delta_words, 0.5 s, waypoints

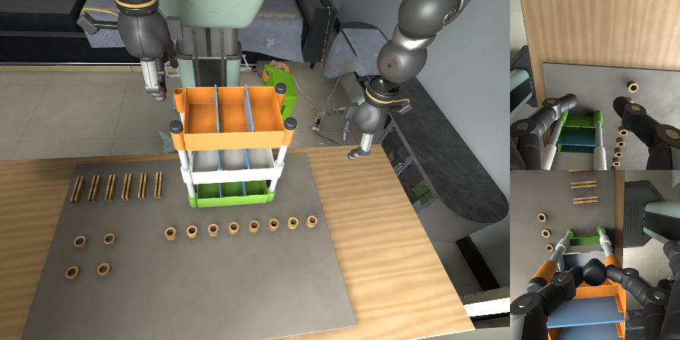R -157 338 418, -1 100 3, -13 -3 99, 19, tips 0 -19 144, 23 78 145, 0 17 146, -23 78 145. L 278 472 415, 0 100 0, 11 0 -99, 38, tips 0 29 145, 23 -103 129, 0 -27 147, -23 -102 129. Base. Camera 1458, 7 82 56, 100 -9 0

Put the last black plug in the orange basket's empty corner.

R right 27 up 7 away 33 tipaway 0 close 15t500509496i500501500m500485494r500500500 L right 0 close 1t500500500i500501500m500500500r500500500 B500500500
